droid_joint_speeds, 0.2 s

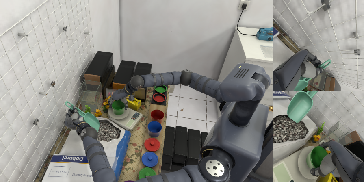R joints 74 26 -71 82 56 -66 31, 654 -61 78, 0 0 -100, 91 41 0, 71, tips 15 5 125, 23 92 126, 6 90 125, -10 43 56, -22 42 51. L joints 90 47 -98 84 -142 17 -4, 760 184 225, 59 -81 4, -68 -46 57, 0, tips 16 -39 124, 21 -53 125, 5 -51 125, -13 -48 122, -27 -48 109. Torso joints 512. Base. Camera 125 691 1044, 36 -65 -67, -86 -50 3

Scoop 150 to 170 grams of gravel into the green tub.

[0.01, 0.00, 0.00, 0.01, 0.00, 0.00, 0.01, 0.22, -0.004, -0.019, -0.001, 0.000, 0.018, -0.004, 0.000, 0.022, 0.000, 0.000, 0.000, 0.000, 0.000, 0.000, 0.000, 0.37, -0.31, -0.93, -0.47, 0.78, -0.69, -0.15, 1.00, 0.000, 0.000, 0.000, 0.000, 0.000, 0.000, 0.000, 0.000, 0.000, 0.000, 0.000, 0.000, 0.000, 0.000, 0.000, -0.001, 0.000, 0.000, 0.00]
